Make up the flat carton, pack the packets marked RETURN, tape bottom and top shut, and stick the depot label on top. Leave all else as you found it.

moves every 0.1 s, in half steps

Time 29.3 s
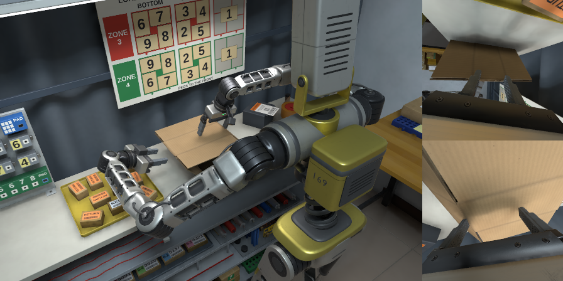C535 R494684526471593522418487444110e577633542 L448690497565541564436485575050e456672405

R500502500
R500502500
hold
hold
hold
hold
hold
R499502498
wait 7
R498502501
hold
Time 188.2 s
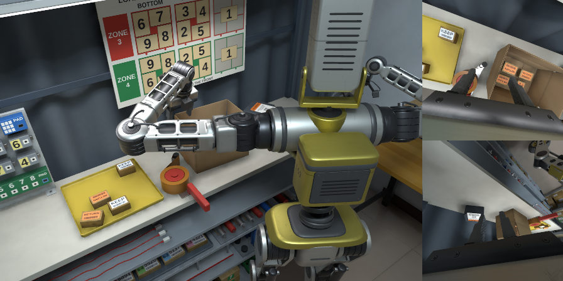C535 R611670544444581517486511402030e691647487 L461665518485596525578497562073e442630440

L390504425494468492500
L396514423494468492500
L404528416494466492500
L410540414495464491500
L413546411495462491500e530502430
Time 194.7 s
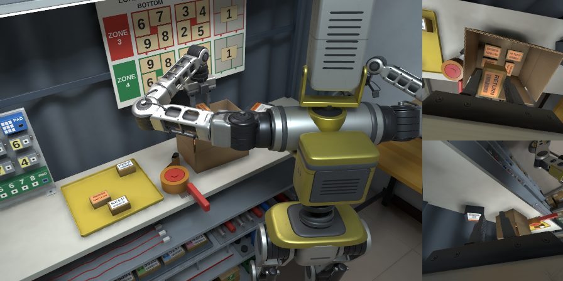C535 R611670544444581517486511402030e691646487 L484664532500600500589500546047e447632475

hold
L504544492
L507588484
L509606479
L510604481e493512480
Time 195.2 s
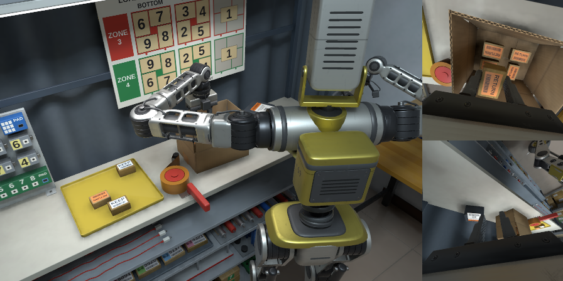C535 R611670544444581517486511402030e691646487 L486682529500600500589500546047e445635471

L510602478
L510598478
L509590482
L507576486
L505544493
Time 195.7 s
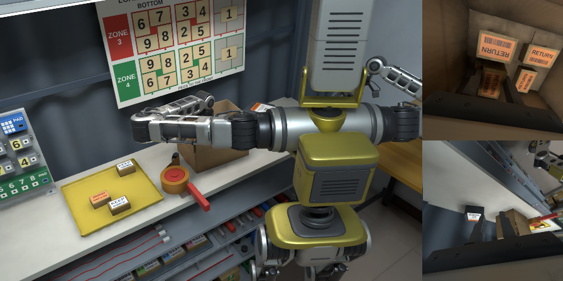C535 R611670544444581517486511402030e691647487 L488706524500600500589500546047e444639468

L502516499500500500514
hold
hold
hold
L498490501
L495444509
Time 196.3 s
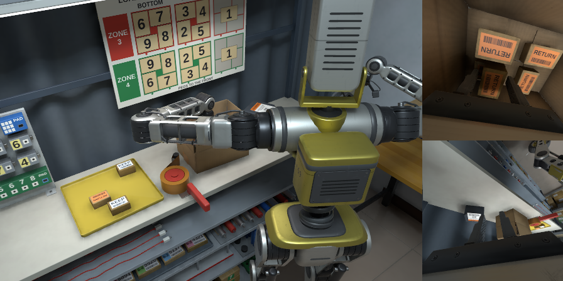C535 R611670544444581517486511402030e691647487 L488706525500600500589500546061e445640468

L490392519500500500505
L488368526
L486370524500498500504
L479380518500496500500
L463396505498492501500
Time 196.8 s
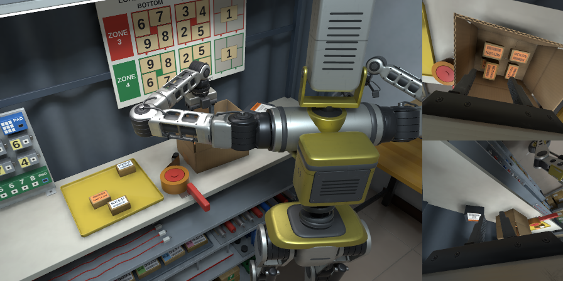C535 R611670544444581517486511402030e691647487 L484674530500600501588500547070e445634471

L432432478498480501500
L402470452500466500503
L385492437500460500500
L383498431500460500500
L384500433500458500500
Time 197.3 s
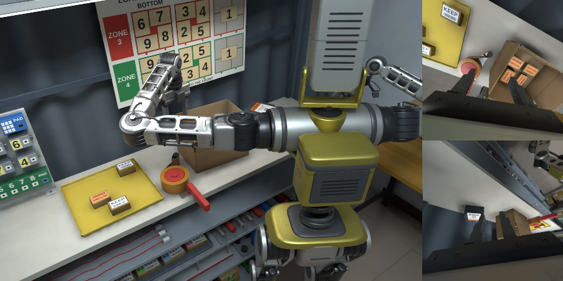C535 R611670544444581517486511402030e691647487 L459665518500600500571500570073e441631451

L387506433500454500500
L390524431498450501500e506498420
L396542428498446501500e511502426
L400552430500442500500e513502432
L401558429500438500500e515496440
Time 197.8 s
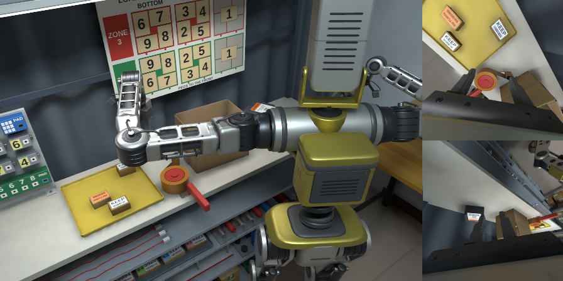C535 R611670544444581517486511402030e691647487 L430673498501600500530500595073e444630429

L403560427500438500500
L403560427498438501500
L403558427500438503500
L403558427500438503500
L402560426500438500500
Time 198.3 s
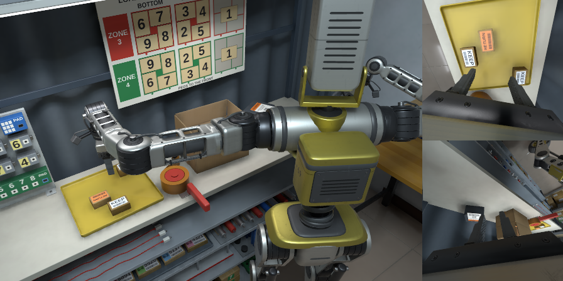C535 R611670544444581517486511402030e691646487 L403689478500600500471500596073e447629421

L409556432500444500500
L443534459500466503500
L481510490500488503500
hold
hold
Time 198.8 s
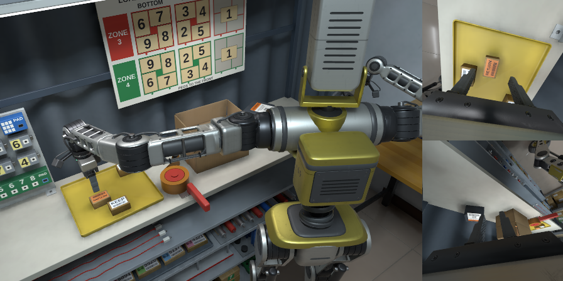C535 R611670544444581517486511402030e691646487 L391697468500600500446500584073e446630423

hold
L500500500
L500514500500500500497
L500542497e497512505
L500560497500500500497e495514509
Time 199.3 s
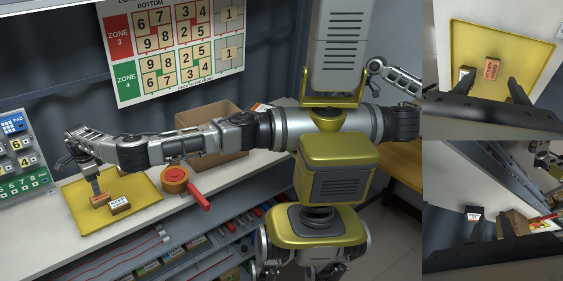C535 R611670544444581517486511402030e691647487 L391703468500600500446500584069e445630424

L500560497500500500497e493512511
L500554497500500500497
L500550500500500500497
L500538500500500500497
L500518500500500500497
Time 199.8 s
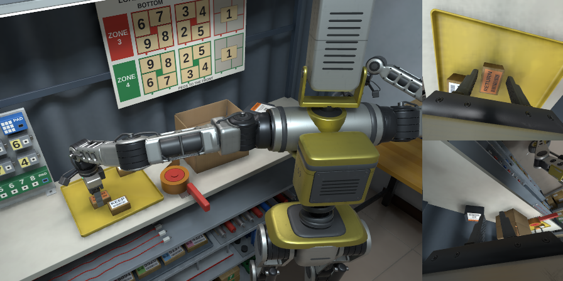C535 R611670544444581517486511402030e691647487 L391715468500600500446500584061e444633428

L500504500500500500497
L500500500500500500497
L500500500500500500497
L500500500500500500497
L500498500500500500497
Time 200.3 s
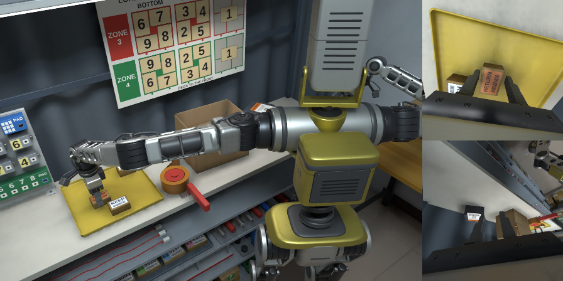C535 R611670544444581517486511402030e691647487 L391715468500600500446500584054e444633428

L500498500500500500497
L499500498500500500497
L499500498500500500497
L500500500500500500497
L501500502500500500497
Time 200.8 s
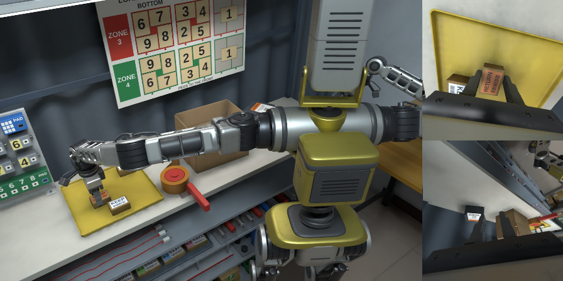C535 R611670544444581517486511402030e691647487 L391715468500600500446500584046e444633428

L500500500500500500497
L500500500500500500497
L500500500500500500497
hold
L500470500
L501416502500502500500
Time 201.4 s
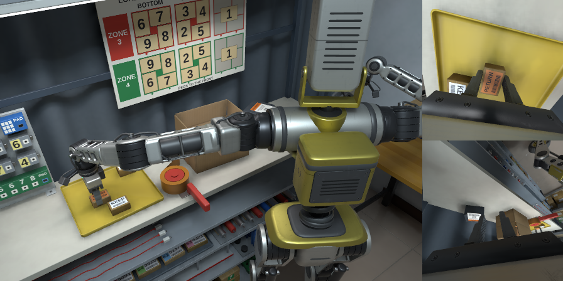C535 R611670544444581517486511402030e691647487 L391713468500600500447500584043e444633427

L516386510500510500500
L537392526500524500500
L561412545500540500500
L584432563500556500500e504496489
L598444574499566498500e498502504
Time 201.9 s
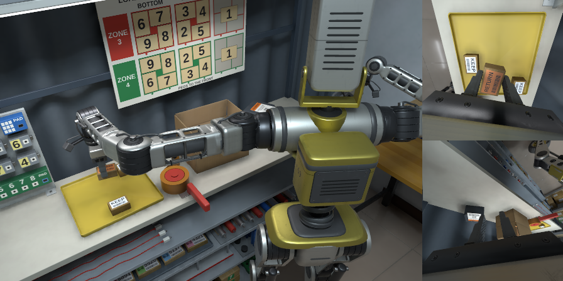C535 R611670544444581517486511402030e691647487 L403687477499600500473500596043e447629420

L601448577499568498500e494502515
L602448579502568499500e491502526
L604446577502568499500e486504543
L603446576499568498500
L601448577499568498500
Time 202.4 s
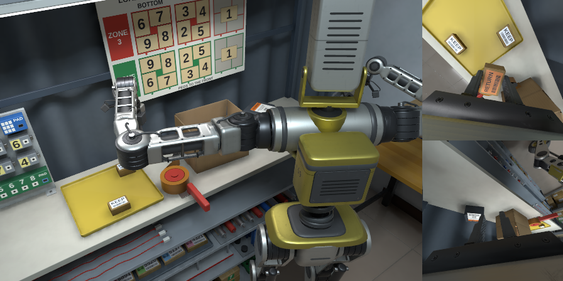C535 R611670544444581517486511402030e691647487 L430673498499600500535500594043e444629428

L603454576500564497500
L606460573502556499500
L610474569500544500500
L616488567500530500500
L619498565499522498500
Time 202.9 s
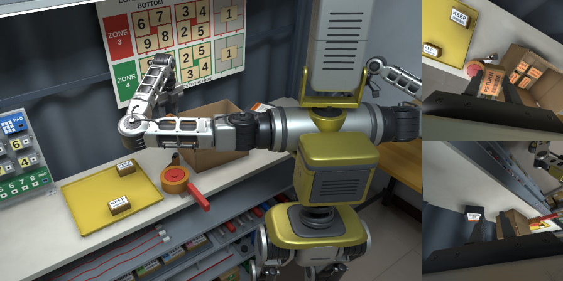C535 R611670544444581517486511402030e691647487 L459664518499600500574501567043e441631452

L619502565499520498500
Re500500500 L620502566502520499500e526500609
L620502566502520499500e537496610
L619500565502520499500
L621502563500520500500
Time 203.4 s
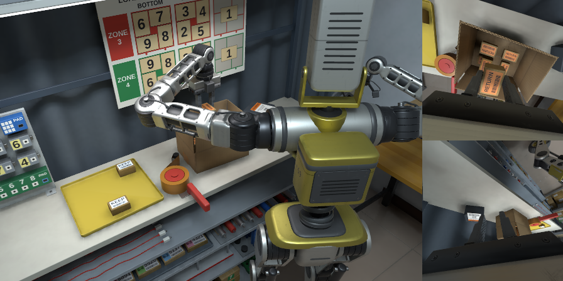C535 R611670544444581517486511402030e691647487 L492664536500600500585500552043e450631482

L594502550500516500500e551492580
L546500524e523490533
hold
hold
hold
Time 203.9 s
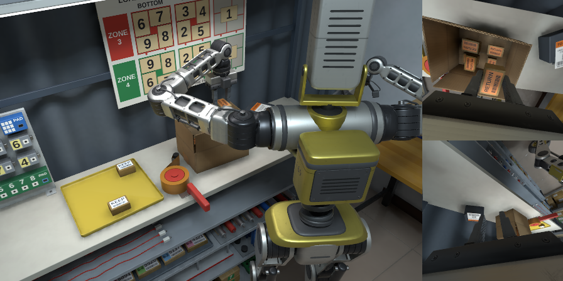C535 R611670544444581517486511402030e691646486 L504664542500600500589500546043e456630493

L503542495
L507586486
L507604481
L510600481
L512600480
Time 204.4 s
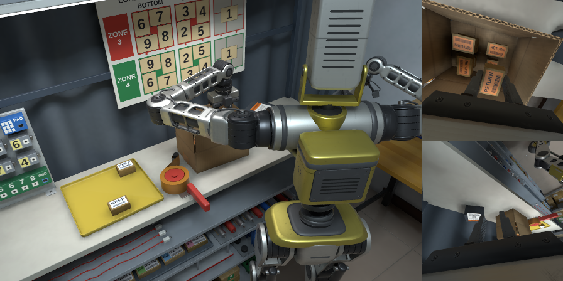C535 R611670544444581517486511402030e691646486 L506685539500600500589500546043e454638490

L509598479
L509590482
L507576486e501520494
L505544493
L502514499500500500514
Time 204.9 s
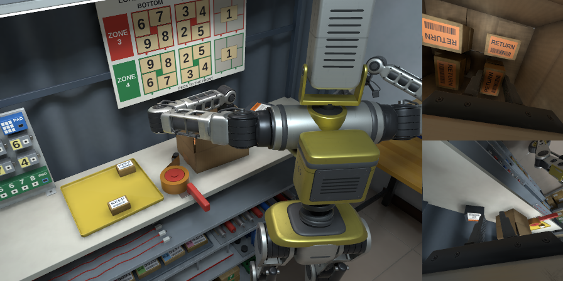C535 R611670544444581517486511402030e691645486 L508706535499600500589500546043e454645488

L500502500
hold
hold
L498490501
L496450508
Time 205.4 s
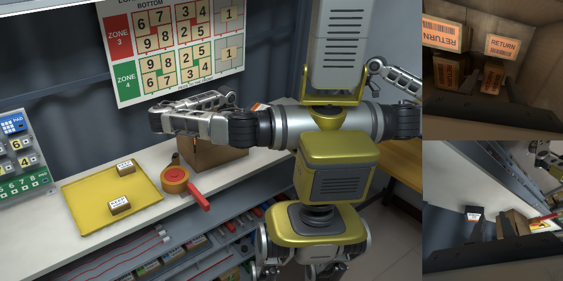C535 R611670544444581517486511402030e691645486 L508705535500600500589501546057e454645488

L493408516502500499505
L490388522
L488384523500500500511
L490384522
L491386521
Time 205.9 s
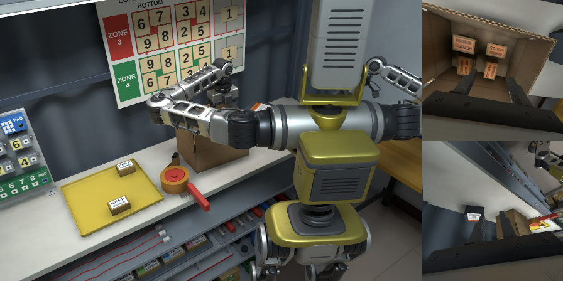C535 R611670544444581517486511402030e691645486 L505677540500600501589500546068e455635490

Re500502500 L493386514e511440517
L496392508e511422509
L497432503e507442502
L498476501e503480500
hold
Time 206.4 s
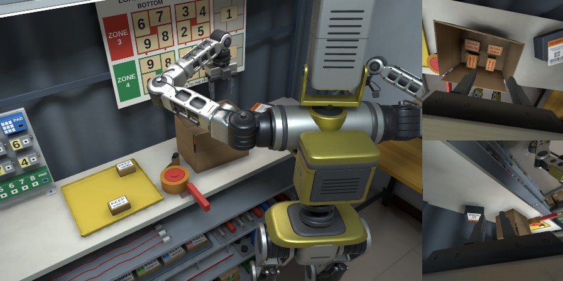C535 R611670544444581517486511402030e691646486 L504655542500600501589500546068e457622492

hold
hold
hold
L500502500
L502502499
hold
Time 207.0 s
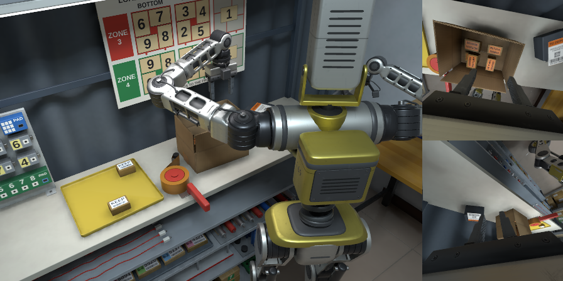C535 R611670544444581517486511402030e691646486 L504656543500600500589500546068e457622493

hold
hold
B500500504
B500500513
B500500527
R497500500 B500500541
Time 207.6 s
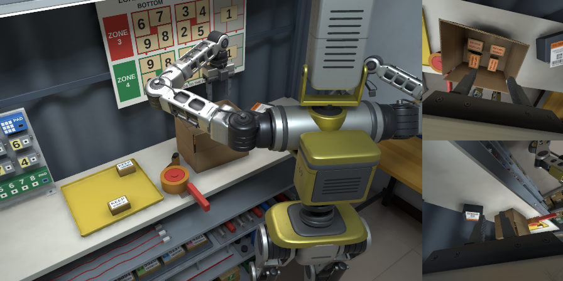C535 R607670546443581514490511401030e689646491 L500656540500600500587500549068e455622488

L497500500 B500500553
R497500500 B500500563
B500500569
R498500501 L499500498 B500500573
B500500573
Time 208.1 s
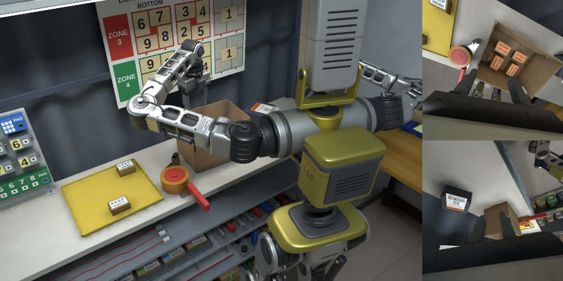C535 R580670551442581501514511402030e673646518 L478656520500600500573500568068e446622459

B500500570
B500500564
B500500556
B500500545
L501500502 B500500532
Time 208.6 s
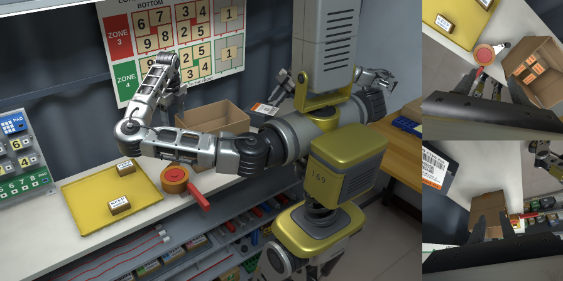C535 R553670550443581487536511407030e652646538 L461656496500600501556500583068e444622429

R503500500 B500500518
hold
R503500500 L503500503
hold
hold
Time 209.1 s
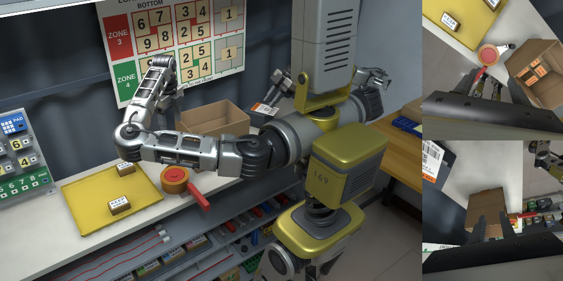C535 R551670549443581486539511408030e649646541 L460656493500600500553500585068e445622426

hold
R474498493480526485513 L504522520501472470497
R449496488461552472527 L506542542500442440500
R434496487459564464500 L501550554498428429497
R436496486465566461513 L501544554496426433500
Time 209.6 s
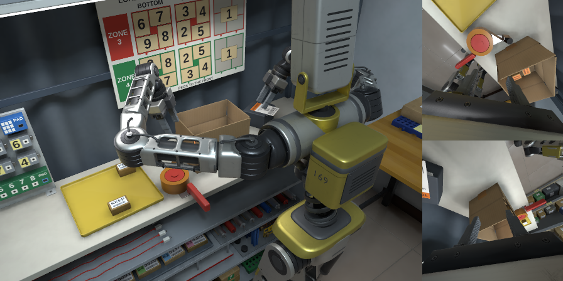C535 R542669547453587484509486401057e635647547 L461663501533594506518488598062e444629427

R440494485474568462500 L500538552494424437497
R442494486481572461514 L498540554492426441500e501536492
R440494488491576461500 L514552551493442454497
R441492489499578462513 L532560544494460471500
R444492489507580468500e394454495 L527540527497480487497
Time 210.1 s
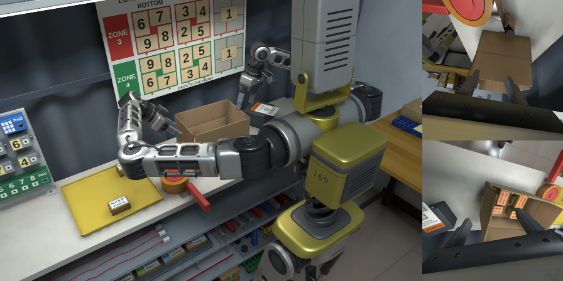C535 R525668543480598494439483423097e604639551 L464676514563572530457500590056e445639427

R448500491514576473503e406444487 L509514508
R464534494513554481500e437470487 L500500500501500502497
R482564497508530491500
R494556499503512497500 L501500502500500500497
R497522500
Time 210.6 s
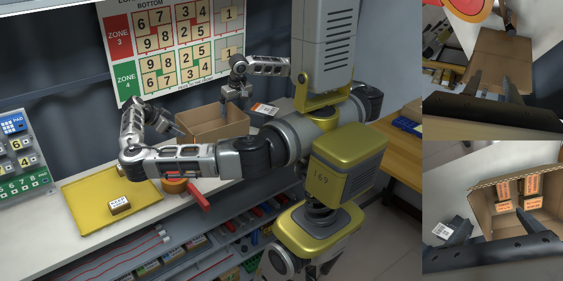C535 R517677542496600509411500454100e590635549 L465678516563571532455500589047e445640427

R499504498501500502500 L499500498500500500497
L499500498
L500500500500500500497
hold
L500500500500500500497
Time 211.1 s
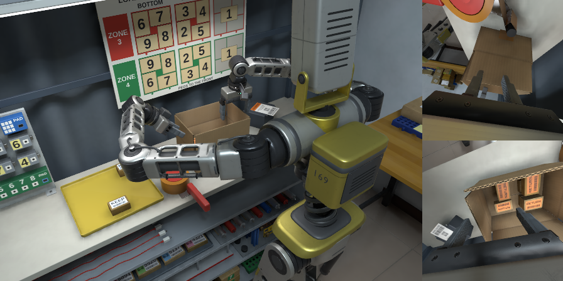C535 R517677542495599509411500455100e590635549 L465678515563571532454500589041e445640427

hold
L500500500500500500497
hold
L500500500500502500497
hold
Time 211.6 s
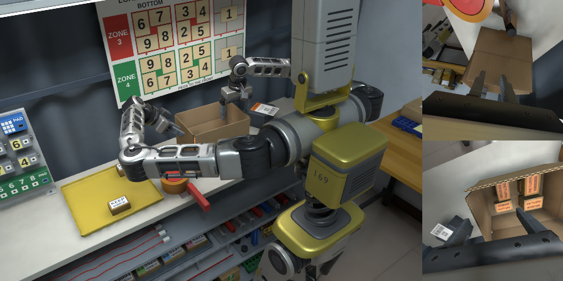C535 R517677542495599509411500454100e590635549 L465678515563571532455500589032e445640427

L500500500500500500497
hold
L500500500500500500497
hold
L500500500500500500497
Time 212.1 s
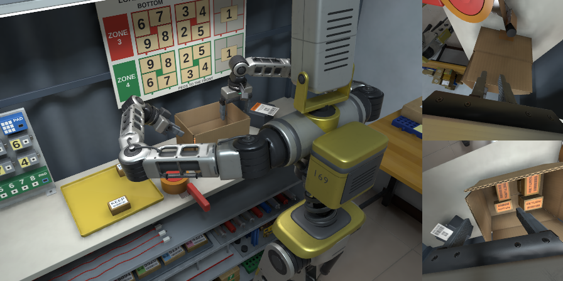C535 R517677542495599509411500454100e590635549 L465678515563571532455500589026e445640428

hold
L500500500500500500497
hold
L500500500500500500497
hold
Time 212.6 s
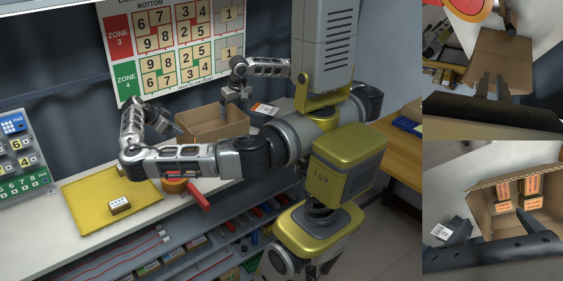C535 R517677542495599509411500454100e590635549 L465678515563571532455500589017e445640427

L500500500500500500497
hold
L500500500500500500497
hold
L500500500500500500497
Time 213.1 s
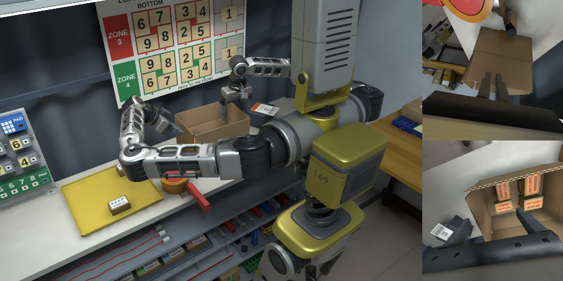C535 R517677542495599509411500454100e590635549 L465678515563571532455500589011e445640427

hold
L500500500500500500497
hold
R500498500500500500460 L500496500
R496470498 L503460503500496500500
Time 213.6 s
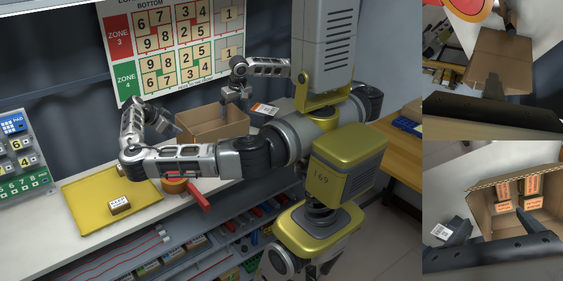C535 R517677542495599509411500454089e590635549 L465677515563571532455500589000e445640427

R489438493500500500460 L506416510501492502500
R473442471500500500477 L527426542500472503500
R455468449500500500466e446460480 L552470581497448503500e501476517
R443488438e441462473 L568502603494434502500
R442494437500500500486e440478469 L570508608497432503500
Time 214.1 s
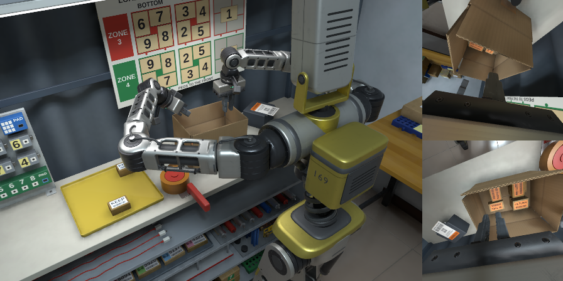C535 R508666532495599509411500455015e579626545 L474665531548573549428501569000e445634432

R449510439e443496469 L565520600500438503500
R456528448 L555536584498446501500
R474550462 L532554560498464501500
R489564475 L515566537
R505552475 L497556537500492503500
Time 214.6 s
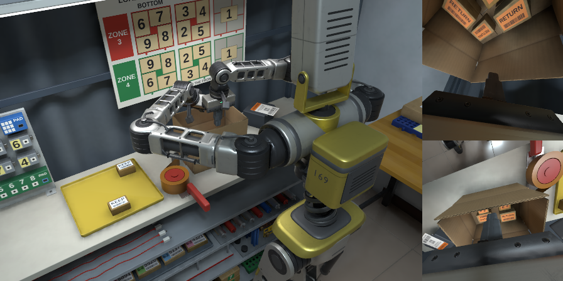C535 R499676520494599509411499454000e570630539 L485676550526574562407501538000e450633447

R516524469 L478526542
R519506466 L473506546
R520504465 L473504546
R514504473 L480502535
L487496519
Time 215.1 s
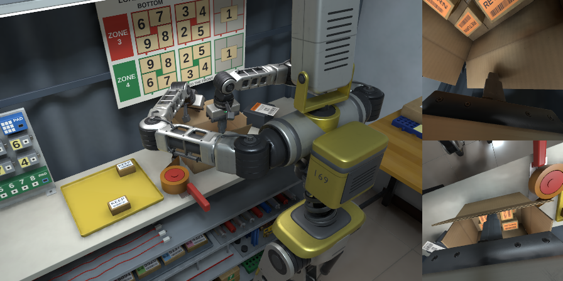C535 R503679512495599510411500455000e570632539 L480680560525575562407501536000e454636455

L494494508
L497494503
R490492522 L510482478
R475476555499498498510 L527466441
R479452556499500498508 L523444434503504500500e469466445
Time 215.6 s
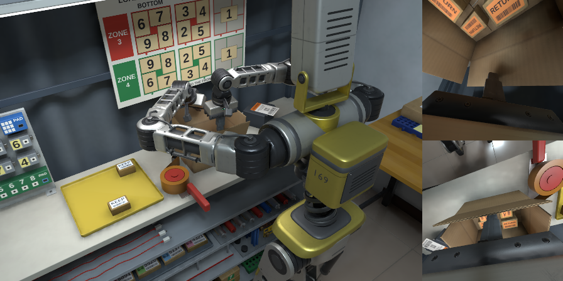C535 R501677517495599510411500454000e570631539 L482677555524574562407500536000e452634451

R498432538500500500524e507460502 L503430448500512500500e477466457
R522444536e528466515 L478442443502530499500e477490451
R540476550500500500522 L456470419503548497500e476514434
R546498558 L443490401503558497500e478524427
R549504558500500500521 L442494397503562497500e486522439
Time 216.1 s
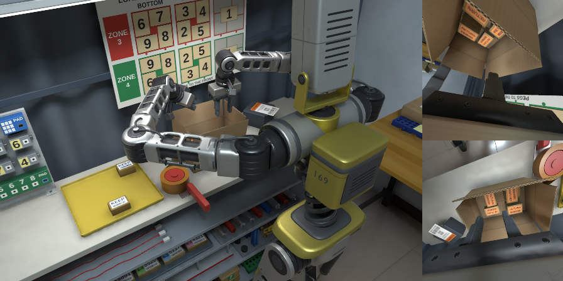C535 R507666530495599509411500454042e578626544 L476665536543573553422500563000e446633435

R550506557 L447498399502560496500e491516455
R546512555500500500536 L449506405502556496500e496514470
R532532538 L461538431503542497500e499522480
R515558518 L480578464502522499500e501530489
R505554506 L494574487e500522497
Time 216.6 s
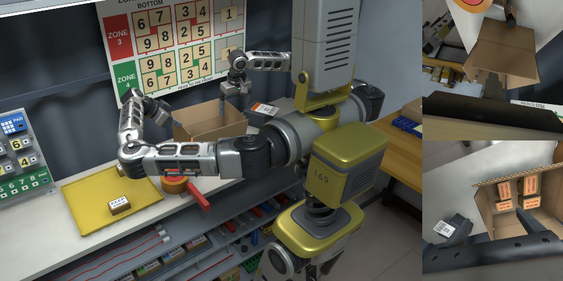C535 R516674542495599509411500454099e589630549 L465673516563570533454499589000e445638427

R501526502 L497538497e500510500
R500506500 L499508498e500502500
Le500500500
hold
hold
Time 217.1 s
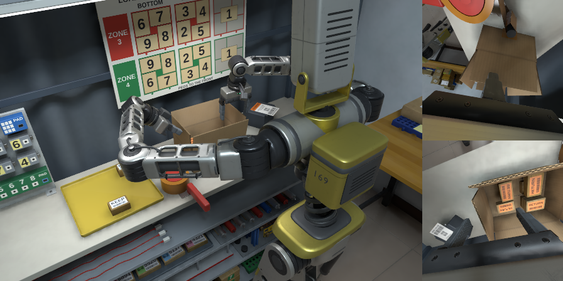C535 R516677542495599509411500454099e590632549 L465678515563571533454500589000e445640427

hold
hold
R478498495 L501500507
R458498491 L503500516500502500500
R452502486 L517502520
R456506482 L531504521
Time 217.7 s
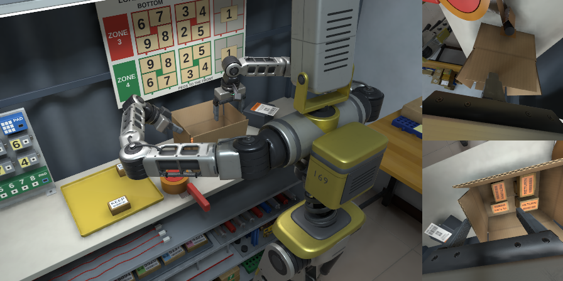C535 R510677540495599509411500454100e583632546 L466678518563571532455500589000e445640429

R461508481 L541510521
R462512482 L541518521
R465516483 L539528519
R469518484 L533536514
R471522488498500501500 L519548507
